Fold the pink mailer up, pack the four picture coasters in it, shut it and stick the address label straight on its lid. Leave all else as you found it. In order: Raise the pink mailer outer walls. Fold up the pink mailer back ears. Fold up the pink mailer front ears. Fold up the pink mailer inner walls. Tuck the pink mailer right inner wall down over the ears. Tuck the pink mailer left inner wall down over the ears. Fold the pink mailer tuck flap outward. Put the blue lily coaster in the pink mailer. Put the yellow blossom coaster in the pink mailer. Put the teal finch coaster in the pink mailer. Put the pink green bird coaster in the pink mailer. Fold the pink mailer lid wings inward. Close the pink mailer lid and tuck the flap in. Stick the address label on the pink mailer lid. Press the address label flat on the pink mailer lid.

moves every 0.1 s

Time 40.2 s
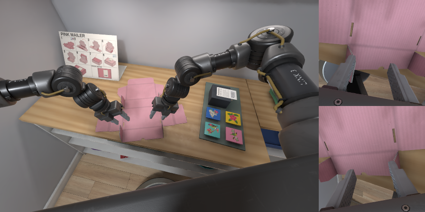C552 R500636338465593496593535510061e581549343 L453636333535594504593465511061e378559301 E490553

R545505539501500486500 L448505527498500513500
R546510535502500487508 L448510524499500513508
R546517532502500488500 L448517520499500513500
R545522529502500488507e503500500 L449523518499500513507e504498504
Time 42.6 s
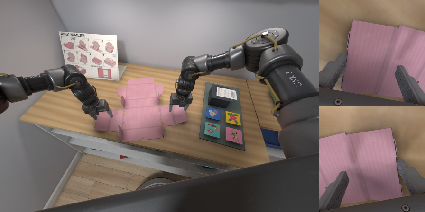C552 R528653360493600499599507511081e581551343 L422653348506600501599494512081e382559305 E490553

R481478498499500505500 L520478502501500495500
R475479497499499505500 L525479503501501495500
R469481496499499506500 L532481504501501494500
R464486496499499506500 L536487504500501493500
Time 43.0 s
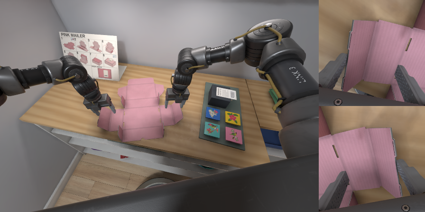C552 R520643360490600499599510511080e579546344 L430643350509600502599491511080e384555307 E490553

R462494496499500507500 L538495505500500493500
R463500496499500506500 L536501505500500494500
R476504497499500505500e490504501 L524505503500500495500
R490503499499500504482 L510504501500501496481
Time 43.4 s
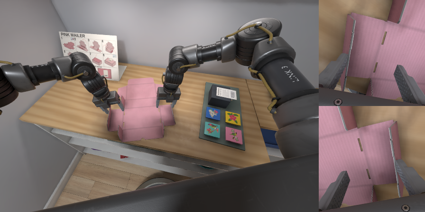C552 R509641358486599499598515511078e571545345 L441641350514599501598486511078e389555310 E490553

R507493501499500504500 L493494500501500496500
R517484502500500506474 L482485499501500494474e476490486
R528484503502501513500 L472484497504499488500
R538492503504502519487 L464491494508498482489
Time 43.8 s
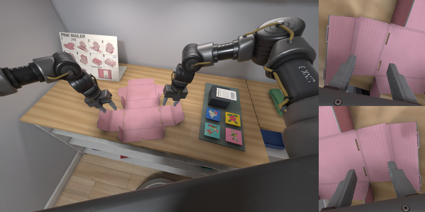C552 R517638359474596500596526510046e584544342 L433639349525597505596475511046e381554304 E490553

R548500504505504526500 L454499492511496476500
R549503505505504530497 L451503494513496472497
R540516504505505530500 L459516495513495472500
R527526503505505527500 L472526497511495474500
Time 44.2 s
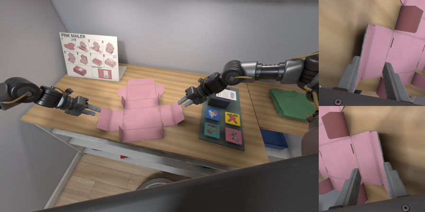C552 R534642361439579509579560508038e621556326 L416642347557579523580440509038e357564279 E490553

R514522502504503518500 L486522499507497483500
hold
hold
hold
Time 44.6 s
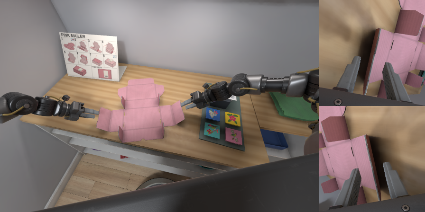C552 R537646361431571512572568509038e628564319 L414646347564572527573432508038e355570271 E490553

hold
hold
hold
L501499499
R500500499
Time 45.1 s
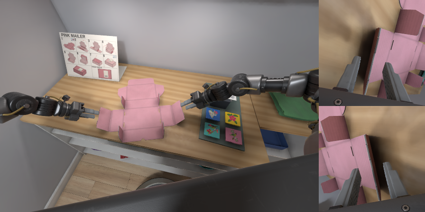C552 R536646361431571512572568509038e628564319 L414646347564572527573432508038e355570271 E490553

hold
hold
hold
R491509499500501500497 L509510501500500500497
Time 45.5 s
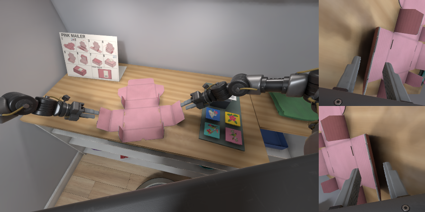C552 R536646361431571512572568509038e628564319 L414646347564572527573432508038e355570271 E490553

R483518497 L517519502
R479522496 L521523503500500500494
R483519498500500500465 L517519503500500500465
R490511499 L511511501
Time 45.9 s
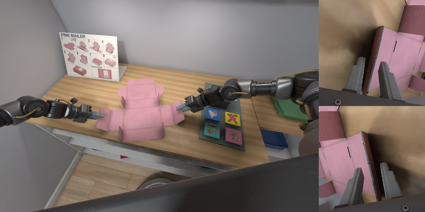C552 R530653359431572512573568508022e622570322 L421653348564572527573432508017e358575275 E490553

hold
hold
R499499499500500499500 L501498500500500501500
R498494500499499495500 L502494500499501505500
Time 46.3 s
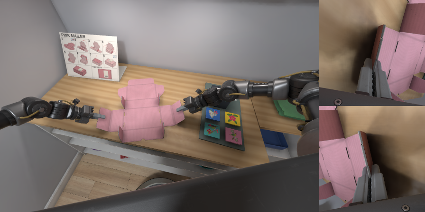C552 R529654360432572512573568508002e621570323 L422654348564572526573432508002e359576276 E490553

R496487500499498490500 L504487501497501510500
R494480501498496484500 L510480500495502515500
R491476501497494478500 L517475500492503520500
R484472502496493471500 L526472500489503526500
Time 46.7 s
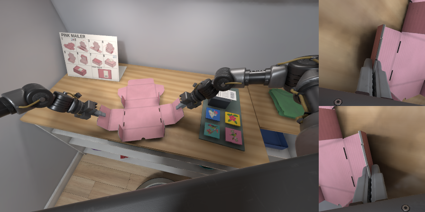C552 R527648360449586509586550509002e613560331 L424647348547586521586451512002e362567284 E490553

R478470502495492467500 L534471502487503530500
R473473502495493467500e398450532 L540474503486503531500e579452571
R470477500495494468500 L544477503486502529500
R469484498497496472500 L546484503488500525500e603454552
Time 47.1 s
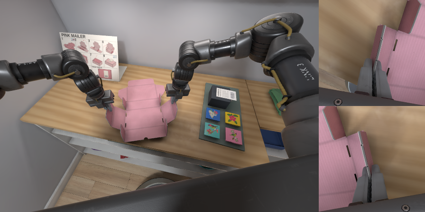C552 R519636362495600503599505515003e575540344 L437636349503600504599497515003e390549311 E490553

R471490498499498477523e408484497 L543491504492498521523e597463535
R480496499500499486500e441491494 L529497504496498512500e564479518
L513503501498499503500
hold
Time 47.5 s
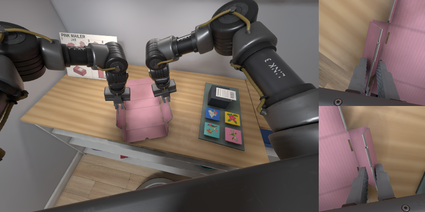C552 R511633361518598503597482517022e549535342 L448633350481598497597519517025e417539320 E490553

L500500500
hold
R501498499500500500508 L500498499500500500508
R506494501 L495494499e497490498
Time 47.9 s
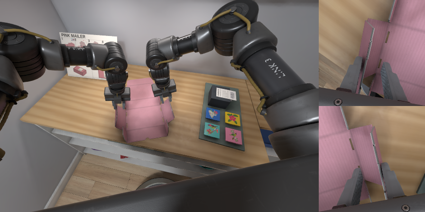C552 R511633361517598503597483517034e550535343 L448633350482598497597518517034e417539320 E490553

R511489502500500502511 L488489498500500499511e489483495
R519484503499500508500 L480484496501500492500e464480487
R523482501499500514500 L478482495503498486507
R518489486503500514500 L487486494506486486500
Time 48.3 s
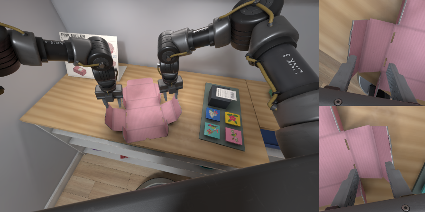C552 R518628362507600502598492517045e565531343 L442628349492600499598508518052e405532315 E490553

R506498468508500511496 L501492494508473490510
R498505454512500509500 L510496494510461492500
R496508449515501509500 L513496494511454492511
R492515449516501508500e485511504 L514498494511451491500
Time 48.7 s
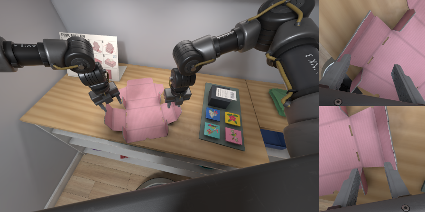C552 R519628346493598518599504516041e577533342 L444625346502599512578491562073e393535310 E490553

R488522452515500507500e459516506 L514501495511450489513
R486525460513500505500 L515507497511450488500
R486523469511501504500e430518499 L516511499511452487509e507514506
R490515482507501503500e449510497 L516512499510458488500
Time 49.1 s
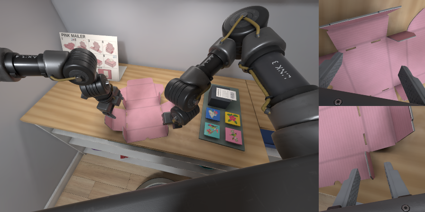C552 R514638329486592536598508517041e556540344 L450627345504595530518470594095e393540311 E490553

L513509499508466490500
L509505499505479494500
hold
hold
